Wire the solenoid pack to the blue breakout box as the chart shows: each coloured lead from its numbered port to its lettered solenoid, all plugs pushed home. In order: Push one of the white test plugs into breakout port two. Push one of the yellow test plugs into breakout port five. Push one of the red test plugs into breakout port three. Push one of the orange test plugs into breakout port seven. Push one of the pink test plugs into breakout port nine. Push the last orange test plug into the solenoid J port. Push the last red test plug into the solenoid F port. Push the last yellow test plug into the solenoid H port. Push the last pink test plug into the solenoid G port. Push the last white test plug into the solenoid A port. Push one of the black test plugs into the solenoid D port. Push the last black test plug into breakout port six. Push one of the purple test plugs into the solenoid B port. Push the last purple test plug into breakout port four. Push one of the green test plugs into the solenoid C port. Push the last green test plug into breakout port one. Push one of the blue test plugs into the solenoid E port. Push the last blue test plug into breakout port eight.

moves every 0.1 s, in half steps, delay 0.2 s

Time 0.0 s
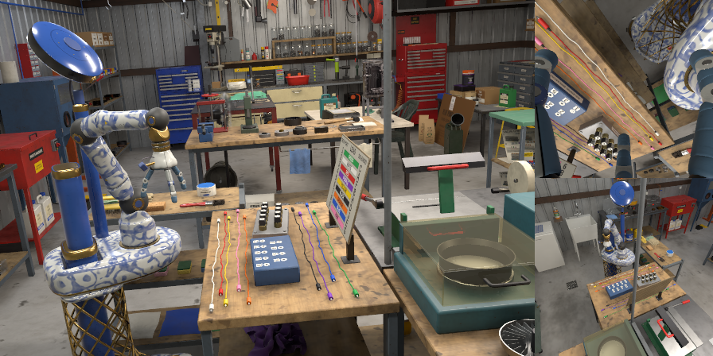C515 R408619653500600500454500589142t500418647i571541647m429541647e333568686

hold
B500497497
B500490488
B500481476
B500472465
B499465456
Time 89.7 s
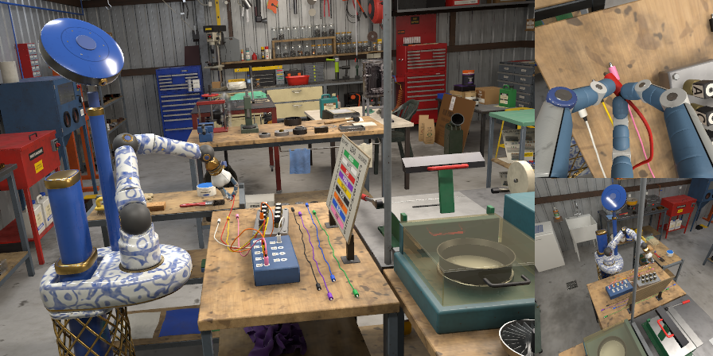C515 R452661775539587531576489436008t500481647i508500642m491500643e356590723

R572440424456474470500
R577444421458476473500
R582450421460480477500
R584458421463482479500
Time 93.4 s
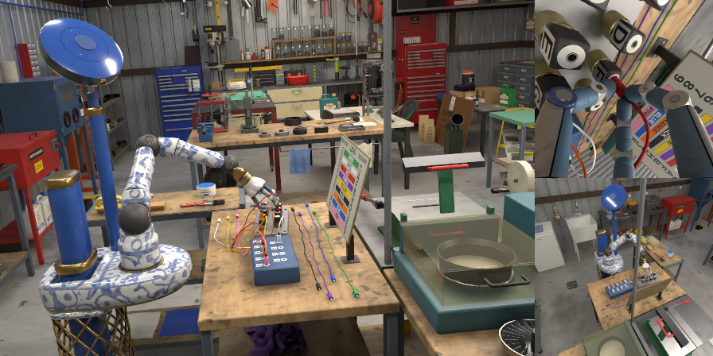C515 R497664736570571496571430495011t500481647i507506643m490506643e377595729

hold
R504502500t500501500i500499500m500500501
R508490498i511504504m493503504
R508490498i512505505m492505505
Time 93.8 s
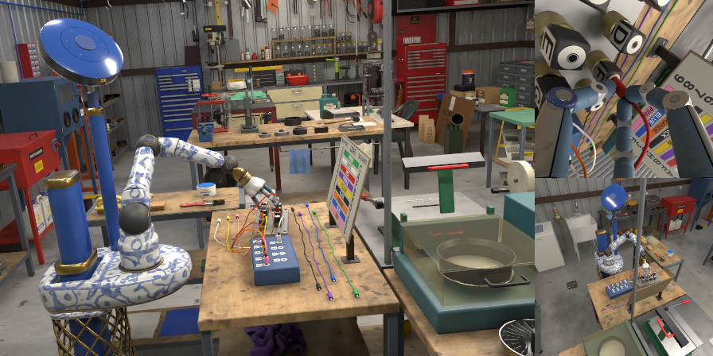C515 R497664736569572496572430495010t500481647i507505643m490506643e377595729

R502490499i513506505m492506504
R487476501i503502501m498502500
R473456501t500501499i498500499m501500499
R459438504505504502500i496499499
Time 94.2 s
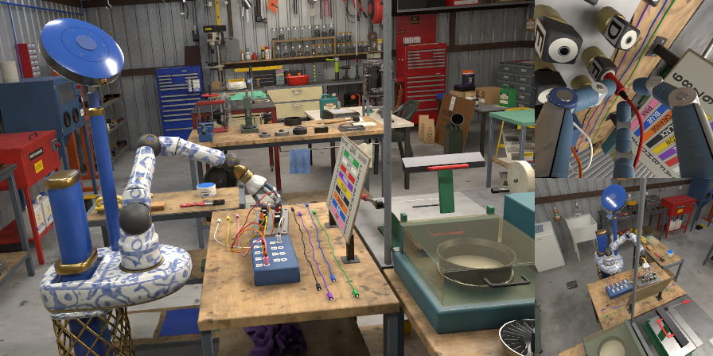C515 R497661736569572496572431496024t500482647i519510648m482510648e378594729

R448430508512506505500m502499499
R436436512527514512500
R429448516540522519500
R433472519548524524500
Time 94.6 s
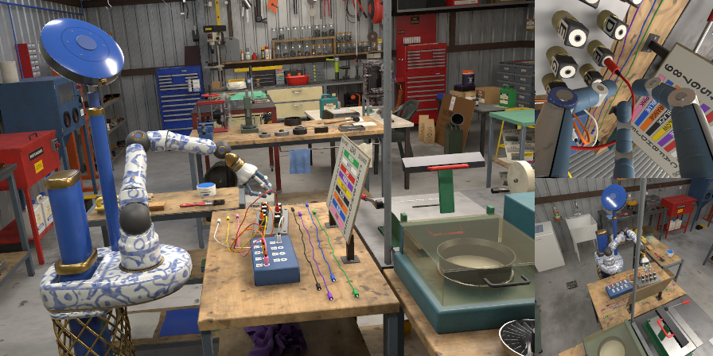C515 R487648738567575499574434488020t500482646i516510647m484509647e368589725

R443492520550526529500
R450508521550528532500e500472468
R454516521546530534500
R457522521545530537500
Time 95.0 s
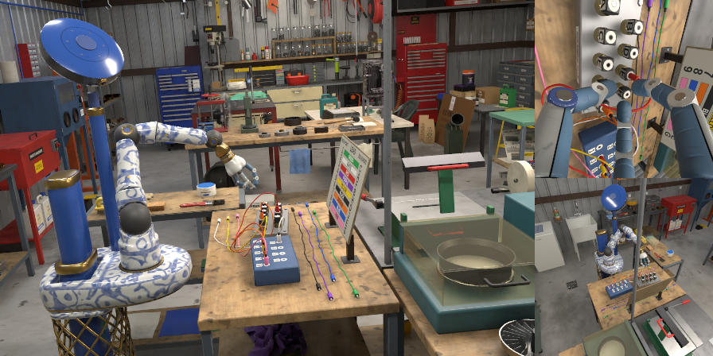C515 R472644743551584519579464450020t500482646i516509647m485509646e362579713

R459526520545528537500
R459530520543528540500
R460532522541530541500
R461536524538528543500
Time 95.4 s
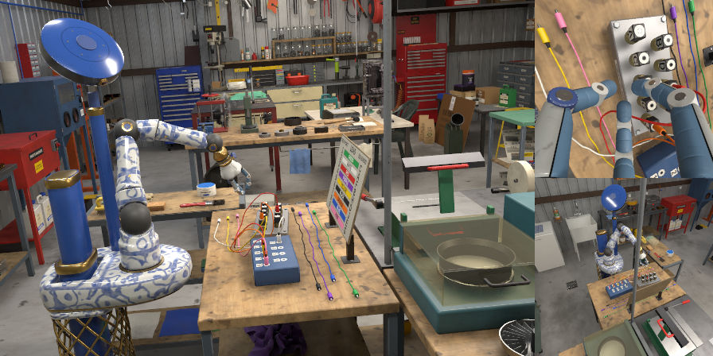C515 R463649747535586536572500430020t500482646i516509647m485509646e364575709

R461540524536526544500
R462546526535528547500
R461552528534526550500
R463562532530524550500
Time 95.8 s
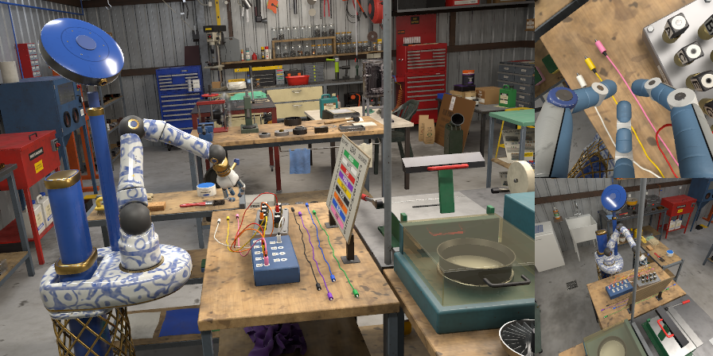C515 R453658754515581557544546423020t500482646i516509647m485509646e373571704

R467568535527522549500
R471572534521518539500
R481566531515512528500
R487556526510506518500
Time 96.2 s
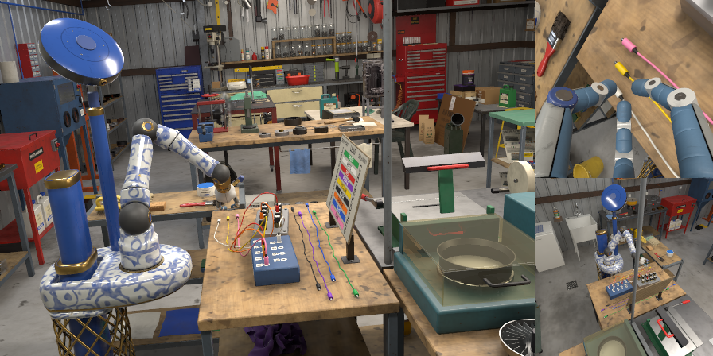C515 R445672763499570571512571430020t500482646i516509647m485509646e383578712

R495542519504502507500
R498524508
hold
hold
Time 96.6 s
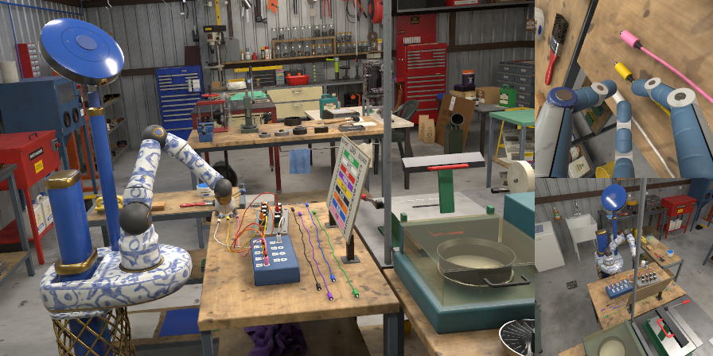C515 R443681767496567574504574433020t500482646i516509647m485509646e387584719

hold
R499502507
R500506512
R500510516
R502514520
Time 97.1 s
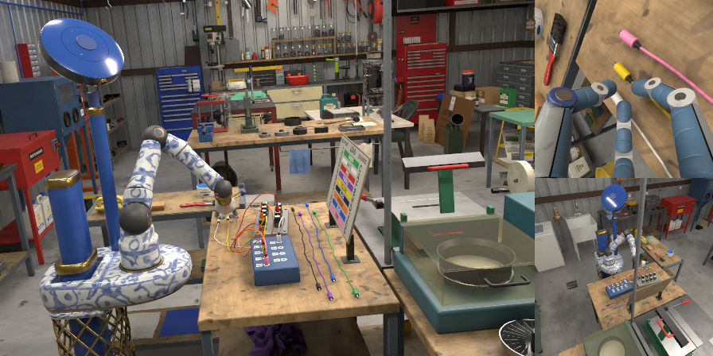C515 R443682768495567574504574433020t500482646i516509647m485509646e387585720

R500518521
R499520519
R501518513
R502518508500498500500e499522519
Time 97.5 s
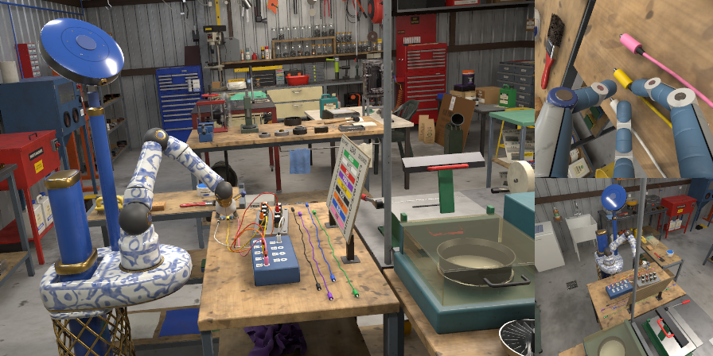C515 R443685772495567574504574433020t500482646i516509647m485509646e387589723

R500514504e494524522
R499512503e492520518
Rm499501501e494514510
hold
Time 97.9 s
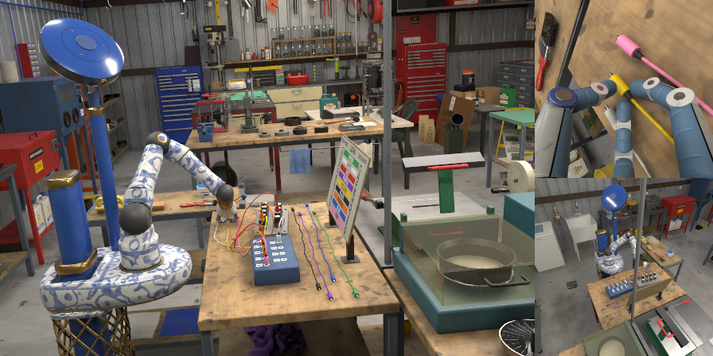C515 R444688774495567574505574433018t500482646i515507646m485508646e387592726

Ri502505501
Ri502506502m499505502
Ri502507502
Ri497502501m503501501
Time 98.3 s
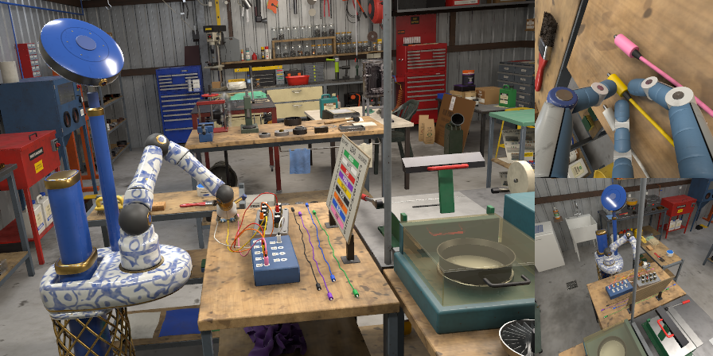C515 R444689774495567574505574433017t500482646i515505645m485506645e386594727

Ri482493491m518493490
Rm518493489
Rm515494490
Ri489498494m513497493
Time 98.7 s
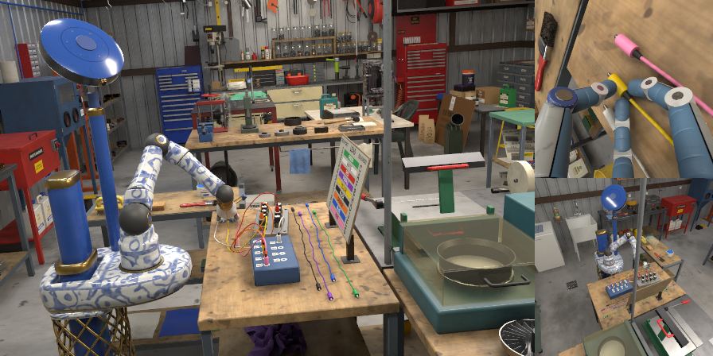C515 R443689774495567574505574433008t500482646i509503644m491504643e386594728

Rm512499493
Ri489499494
hold
hold
hold
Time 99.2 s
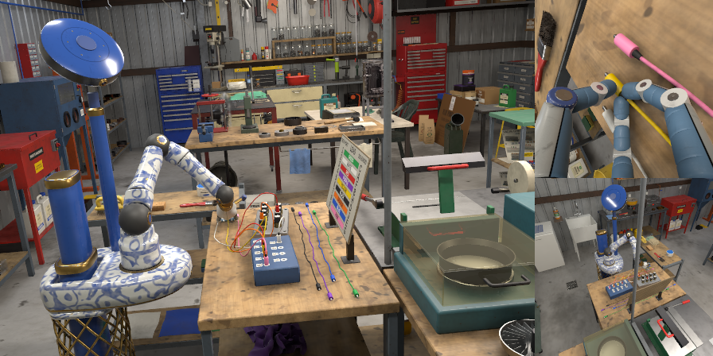C515 R443689774495567574505574433008t500482646i509501643m491502642e386594728

Ri484495491m516495491
Ri482495489m517495490
hold
hold
Rm517497490
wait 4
R500490500494496489500
R502478499488490475500
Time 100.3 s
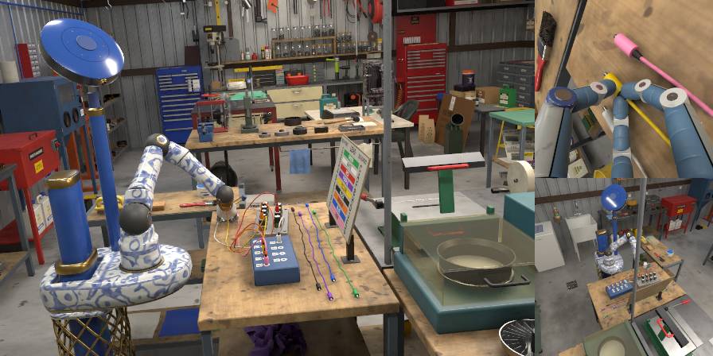C515 R443689774495567574505574433008t500481646i508500643m491501643e386594728

R501468497482486464500
R504462495478482460500
R509454491471478456500
R513450486467476452500
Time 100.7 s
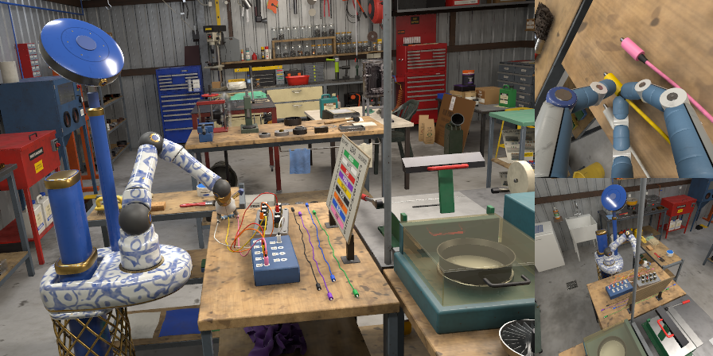C515 R444684774503574567525564427008t500481646i508500643m491501643e375589725

R519444480464474451500
R524442473462472452500
R532440466460472453500
R537438459457472455500e461500492
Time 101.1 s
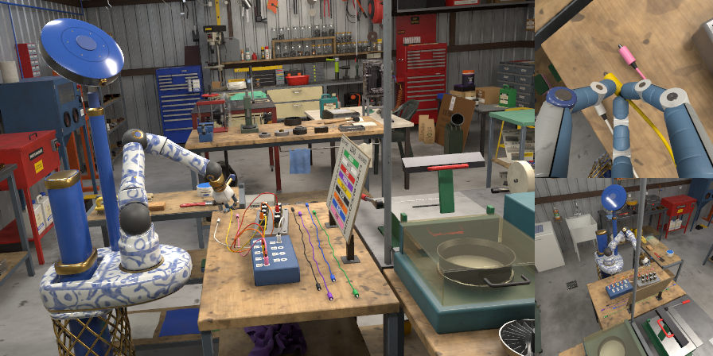C515 R447673769521585549556531423008t500481646i508500643m491501643e362586721

R544436451454470459500e482484480
R551434444454470462500e497476474
R561434437454474466500e502488487
R568434428453476469500e504500503
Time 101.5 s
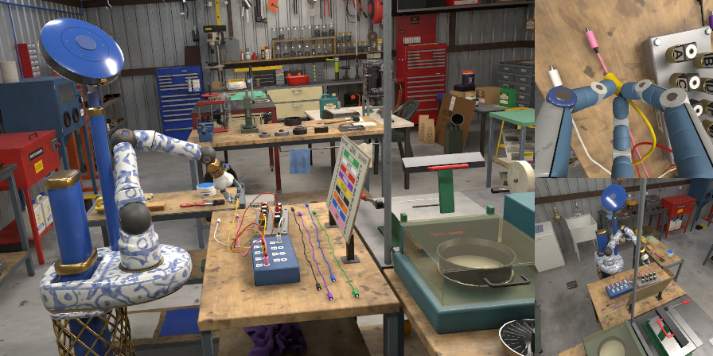C515 R455662761538587531574492433008t500481646i508500643m491501643e357585718

R571440426455476472500e510504510
R575446424457478476500e519504510
R581456423461482478500
R585466426463484482500
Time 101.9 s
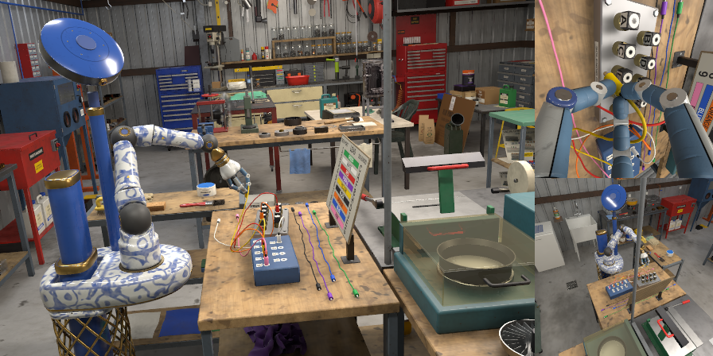C515 R470648745554583511578455458008t500481646i508500643m491501643e358582717

R586492432466486484500
R583522443472488486500
R559550463482494492500
R533566482491498496500
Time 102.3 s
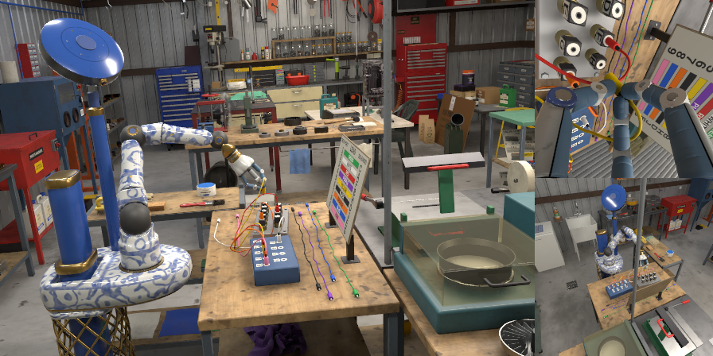C515 R490642728566575496574434485008t500481646i508500643m491501643e371583719

R514562492
R505548497
R501526497
R499508498
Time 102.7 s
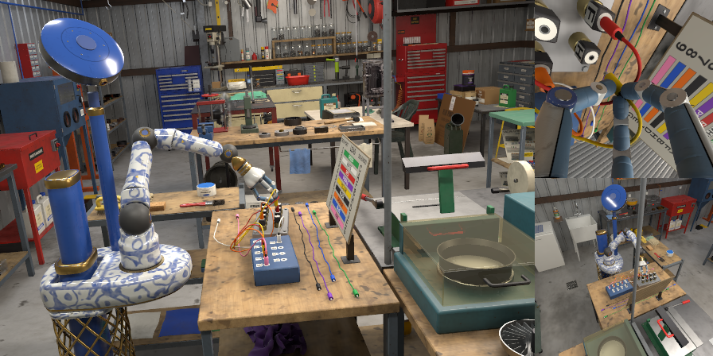C515 R497654724568573492572431491008t500481646i508500643m491501643e377586723

hold
hold
hold
R500508500499500498500
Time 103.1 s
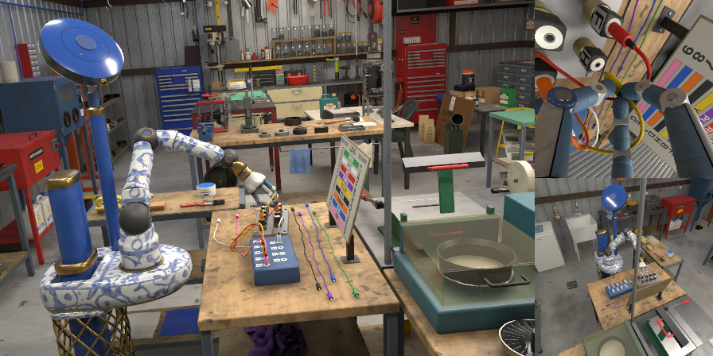C515 R497656724568572492572431491008t500481646i508500643m491501643e378586722

R499516498496500497500
R499518498
R500516500
R500512500
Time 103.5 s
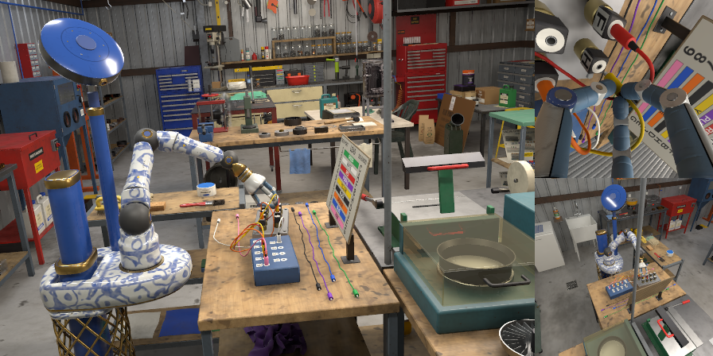C515 R497658723569572491571430492008t500481646i508500643m491501643e377588723

R500510500
R498508501
R498510501
hold
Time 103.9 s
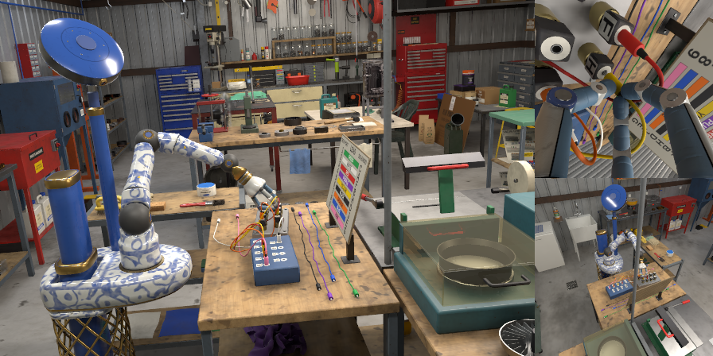C515 R497661724569571491571430492008t500481646i508501643m491501643e378588724

hold
hold
R497510499
R497516499
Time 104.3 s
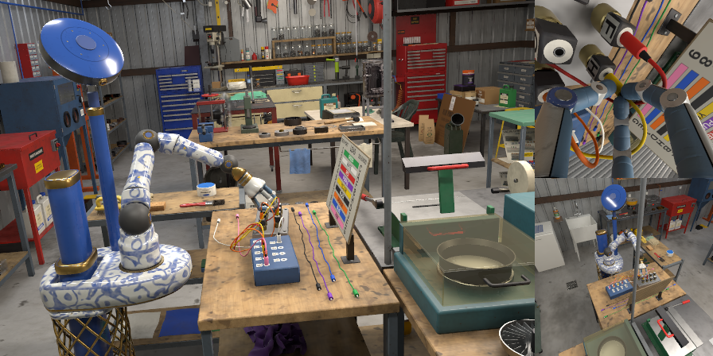C515 R497661724570571491571430492008t500482646i508501643m491501643e378589724

R497520499
R497524499i483493489
R498524501
R497522499
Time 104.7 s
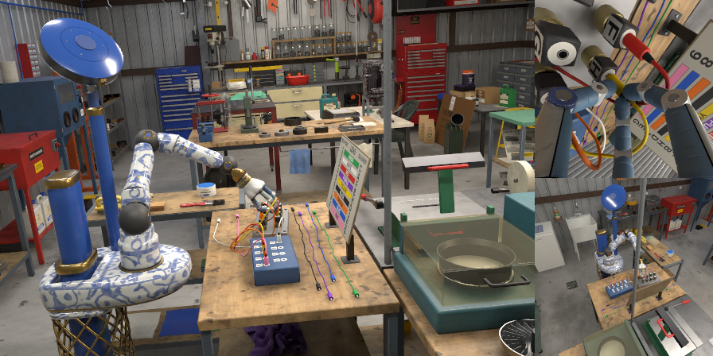C515 R497663724570571491571430492008t500482646i508503643m491503643e378589725

R500522500
hold
hold
R504504500i509503504m493503504
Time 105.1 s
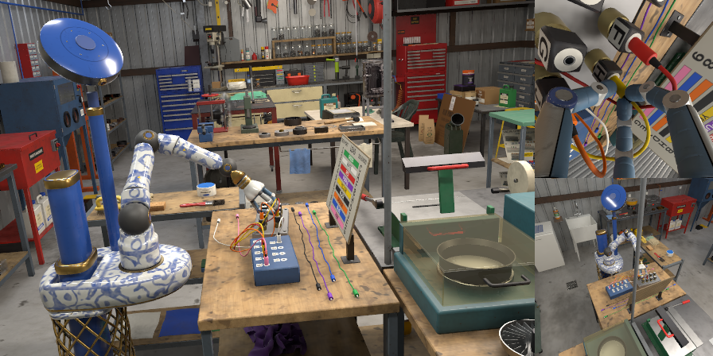C515 R496664724570570491570429492010t500482646i508506643m491506643e378589725

R509492500i510504504m491504504
R506490499i512505505m490505505
R502488499i507503503m493504503
R487472501i503502501
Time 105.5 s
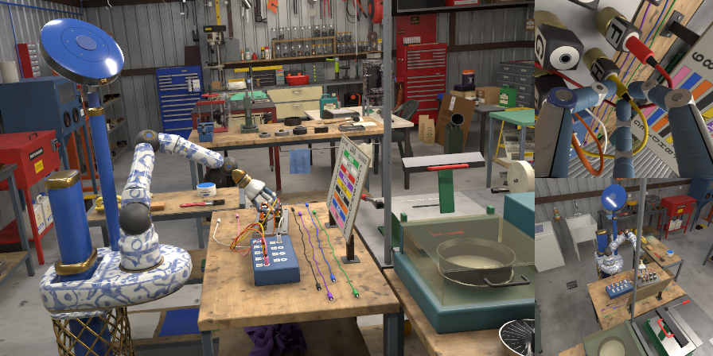C515 R497663724569572491571430492020t500482646i516508647m485509647e378589725

R471452505503500501500m498501500
R455432509508502502500i500502500m499500500
R443426518515508506500i498500499m502499499
R437438530531516515500i497499499m503499499
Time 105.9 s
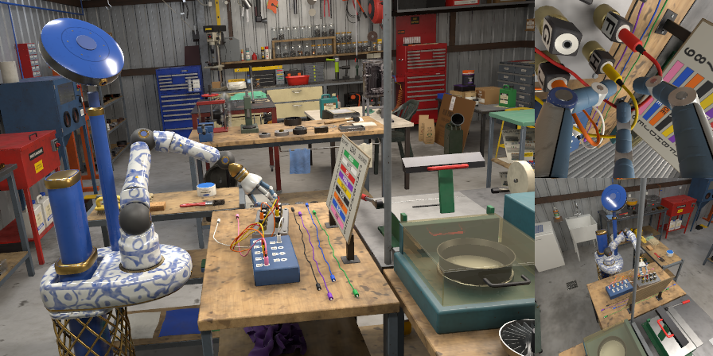C515 R491653725569572493572431490024t500482646i518510648m481510648e371585721

R435456540549522523500m503499499
R445480542555528529500m502499499
R455502543555530534500
R462516544554530536500
